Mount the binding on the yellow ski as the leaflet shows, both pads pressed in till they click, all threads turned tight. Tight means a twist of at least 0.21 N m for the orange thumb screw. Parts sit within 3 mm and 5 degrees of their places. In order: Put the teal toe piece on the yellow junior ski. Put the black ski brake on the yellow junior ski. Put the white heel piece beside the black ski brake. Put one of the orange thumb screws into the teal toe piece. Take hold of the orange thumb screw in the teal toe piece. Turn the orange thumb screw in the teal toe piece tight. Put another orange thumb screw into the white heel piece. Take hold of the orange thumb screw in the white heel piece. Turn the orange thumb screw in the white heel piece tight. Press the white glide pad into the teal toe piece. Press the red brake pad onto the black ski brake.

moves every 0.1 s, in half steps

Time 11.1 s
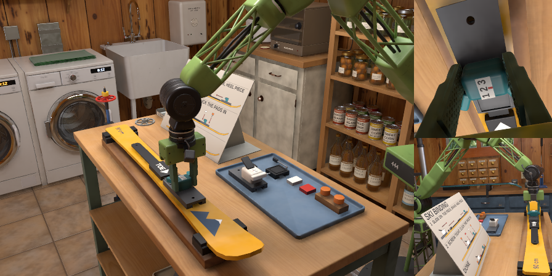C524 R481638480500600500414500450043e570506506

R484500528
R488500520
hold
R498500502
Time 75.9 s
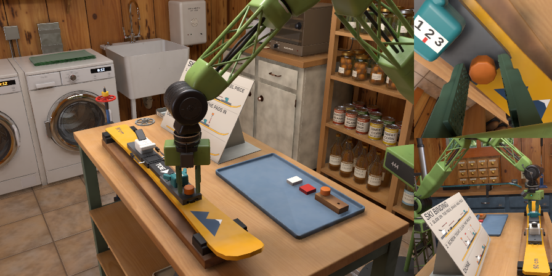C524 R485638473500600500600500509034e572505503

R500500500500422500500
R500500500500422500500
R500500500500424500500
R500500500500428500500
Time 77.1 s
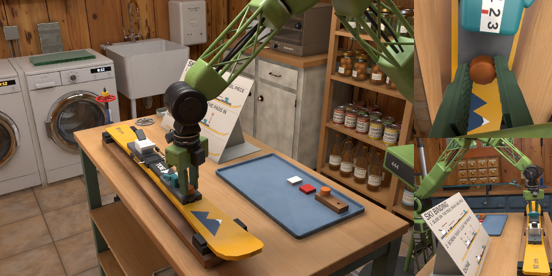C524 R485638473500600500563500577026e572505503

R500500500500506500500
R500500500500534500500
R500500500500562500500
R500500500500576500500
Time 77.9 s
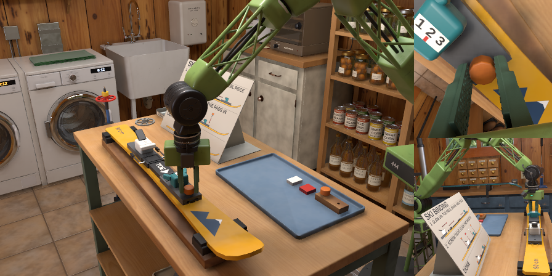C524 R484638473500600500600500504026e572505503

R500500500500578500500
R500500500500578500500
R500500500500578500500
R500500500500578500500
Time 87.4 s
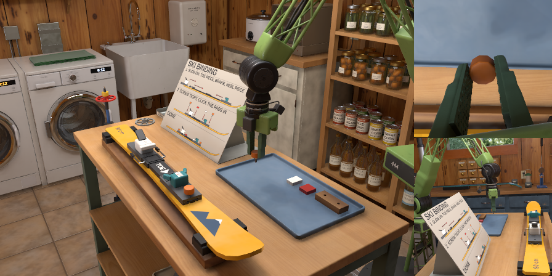C524 R529631511500600500576500435026e600478525

R403484549500442500500
R402484549500442500500
R402484551500442502500
R404484551500442502500
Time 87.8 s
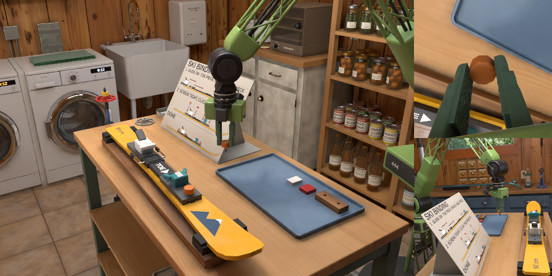C524 R508628522501600500597499474026e590484532

R406484551500440502500
R404484553500440502500
R406484553500442502500
R404484551500442502500
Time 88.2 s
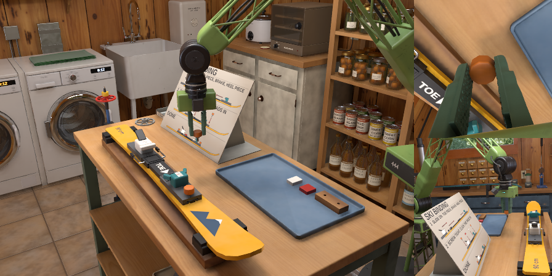C524 R487624534501600500598500519026e579492538

R404486553500442502500
R406486553500442502500
R404488551500444500500
R404490551502444500500
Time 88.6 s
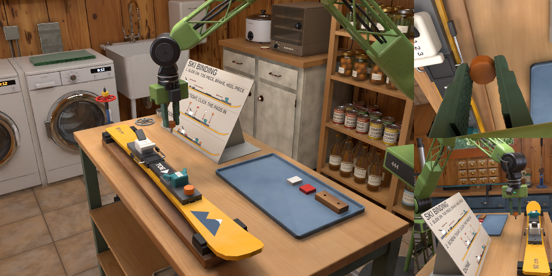C524 R466620545501600500580500559026e567503544

R402498549500444502500
R403502547500446502500
R408516536500452502500
R418532521500460502500
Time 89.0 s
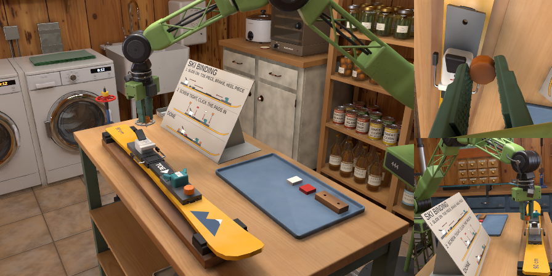C524 R445621555501600500550500586026e553519550

R446542507500476502500
R473546497
R491542495
R498536498500500500500
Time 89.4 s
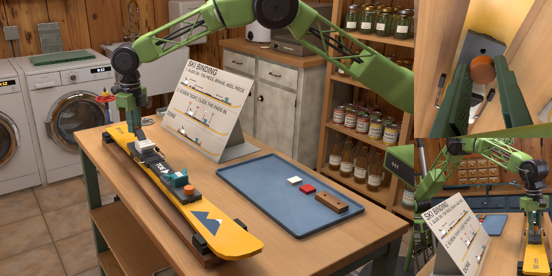C524 R437629555500600500541500591026e546529550

R500520500
hold
hold
hold
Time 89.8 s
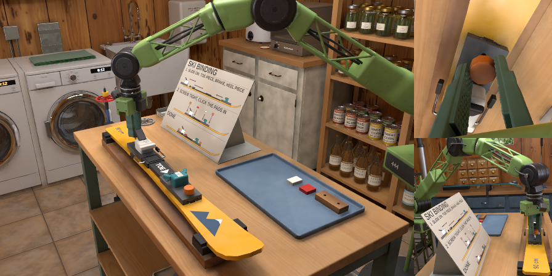C524 R437633555500600500541500591026e545530550

R502508500
R502514500
R502516500
R502516500
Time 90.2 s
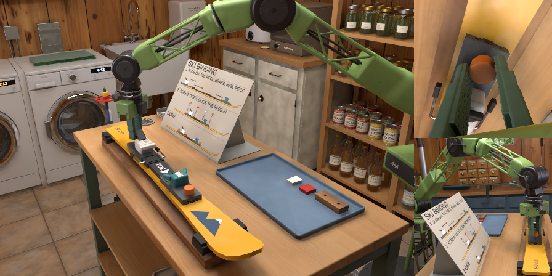C524 R437636555500600500541500591026e545531550

R500514500
R498512500
R500506500
hold
hold
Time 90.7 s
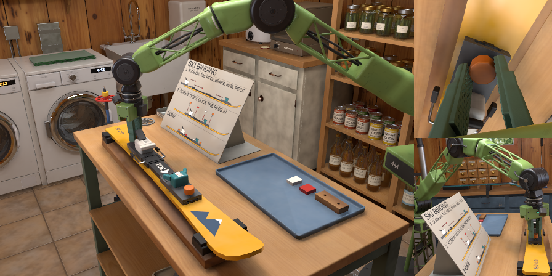C524 R437637555500600500541500591026e544532550

R500502500500532500500
R500502500500566500500
R500502500500576500500
R500502500500578500500
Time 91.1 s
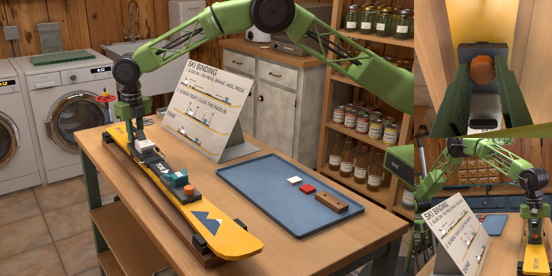C524 R437637555500600500577500564026e544532550

R502502498498578498500
R502502498495578495500
R502502498491578491500
R502502498491578491500
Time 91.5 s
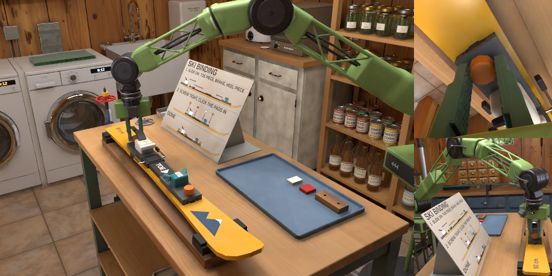C524 R437637555502600494599498510026e544533552

R502502500495578491500
R502502500498576488500
R502502500500576488500
R502502498503578490500
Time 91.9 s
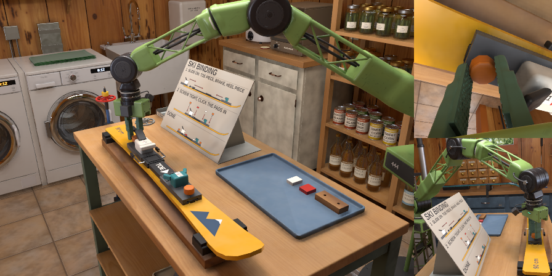C524 R437637555503600492589493454026e543534553

R502502498503578490500
R502502498503576490500
R502502500501576492500
R502502500501576492500
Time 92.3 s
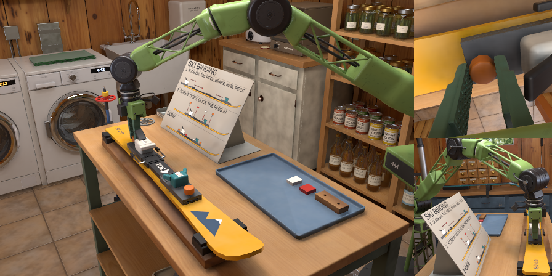C524 R437637555503600493554492416027e543534553

R502502500501576492500
R502502498501576492500
R502502498501576492500
R502502500501576492500
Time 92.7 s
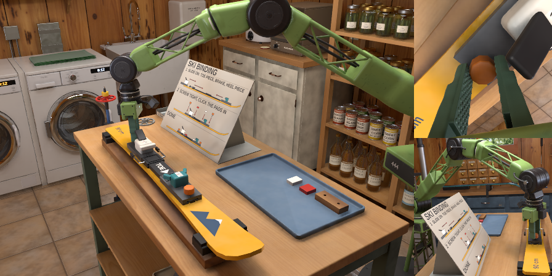C524 R437637555504600492492492401027e543535553

R502502500503578494500
R500502500507576495500
R500502500510574497500
R500502500512574500500
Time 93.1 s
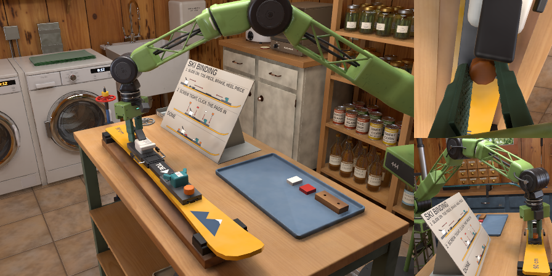C524 R437638555503600494444497417026e543534552

R500502500510574503500
R500502500508576503500
R500502500506578501500
R502502500502576500500
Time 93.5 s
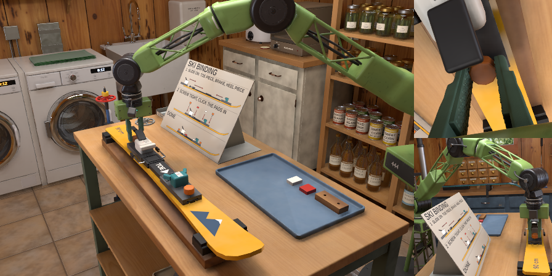C524 R437638556499600500405499468026e545532550

R502502500500576498500
R502500500500574498500
R500500500500548500500
hold
